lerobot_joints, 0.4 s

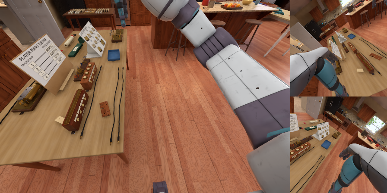R joints 98 16 -50 87 45 -106 48, 803 9 1340, 0 0 -100, 100 0 0, 119, tips 21 -14 152, 30 130 154, 6 130 155. L joints 4 73 64 116 86 -108 11, 399 614 1372, 0 0 -100, -100 0 0, 119, tips 21 14 152, 30 -130 154, 6 -130 154. Torso joints 530. Base. Head -8 50. Camera 152 -10 1502, 64 -9 -77, -14 -99 0
{"right_j1.pos": 97.8, "right_j2.pos": 16.3, "right_j3.pos": -50.3, "right_j4.pos": 86.8, "right_j5.pos": 44.5, "right_j6.pos": -105.7, "right_j7.pos": 48.4, "right_grip.pos": 100, "right_thumb_x.pos": 21.3, "right_thumb_y.pos": -13.6, "right_thumb_z.pos": 151.9, "right_index_x.pos": 30.0, "right_index_y.pos": 129.6, "right_index_z.pos": 153.6, "right_middle_x.pos": 5.7, "right_middle_y.pos": 130.3, "right_middle_z.pos": 154.5, "left_j1.pos": 4.0, "left_j2.pos": 73.3, "left_j3.pos": 64.3, "left_j4.pos": 115.6, "left_j5.pos": 86.3, "left_j6.pos": -108.0, "left_j7.pos": 11.0, "left_grip.pos": 100, "left_thumb_x.pos": 21.4, "left_thumb_y.pos": 13.6, "left_thumb_z.pos": 151.9, "left_index_x.pos": 29.9, "left_index_y.pos": -129.6, "left_index_z.pos": 153.6, "left_middle_x.pos": 5.8, "left_middle_y.pos": -130.1, "left_middle_z.pos": 154.5, "t1.pos": 530.3, "forward.pos": 0.0, "left.pos": 0.0, "turn_left.pos": 0.0, "pan.pos": -7.9, "tilt.pos": 50.0}

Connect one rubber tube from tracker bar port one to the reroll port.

{"right_j1.pos": 97.8, "right_j2.pos": 16.3, "right_j3.pos": -50.3, "right_j4.pos": 86.8, "right_j5.pos": 44.5, "right_j6.pos": -105.7, "right_j7.pos": 48.5, "right_grip.pos": 100, "right_thumb_x.pos": 21.2, "right_thumb_y.pos": -13.5, "right_thumb_z.pos": 151.9, "right_index_x.pos": 30.0, "right_index_y.pos": 129.5, "right_index_z.pos": 153.6, "right_middle_x.pos": 5.7, "right_middle_y.pos": 130.2, "right_middle_z.pos": 154.5, "left_j1.pos": 3.9, "left_j2.pos": 73.3, "left_j3.pos": 64.3, "left_j4.pos": 115.5, "left_j5.pos": 86.3, "left_j6.pos": -108.1, "left_j7.pos": 10.9, "left_grip.pos": 100, "left_thumb_x.pos": 21.4, "left_thumb_y.pos": 13.6, "left_thumb_z.pos": 151.9, "left_index_x.pos": 29.9, "left_index_y.pos": -129.6, "left_index_z.pos": 153.6, "left_middle_x.pos": 5.8, "left_middle_y.pos": -130.1, "left_middle_z.pos": 154.5, "t1.pos": 530.3, "forward.pos": 25.5, "left.pos": -58.4, "turn_left.pos": 5.4, "pan.pos": -7.9, "tilt.pos": 50.0}
